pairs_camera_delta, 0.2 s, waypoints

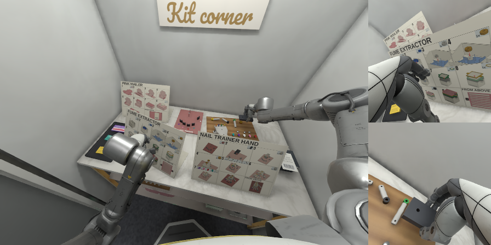R 463 -37 910, 1 69 72, 22 -71 67, 42, tips 14 22 134, 26 79 135, 7 80 135, -11 45 62. L -187 142 592, 0 70 71, 13 71 -69, 104, tips 9 10 133, 25 -112 135, 6 -113 135, -11 -113 131. Base. Head -7 46. Camera 748, 0 -70 -72

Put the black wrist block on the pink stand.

R: position x=-49 y=-22 z=-14 rotation rx=-0.6 ry=-2.4 rz=-1.9 grip=-15 thumb thumb_x=+3 thumb_y=+35 thumb_z=-11 index index_x=-2 index_y=-18 index_z=-4 middle middle_x=-1 middle_y=-16 middle_z=-5 ring ring_x=+0 ring_y=+1 ring_z=-2 | L: position x=+0 y=+0 z=+0 | base forward=+0 left=+0 turn_left=+0.0
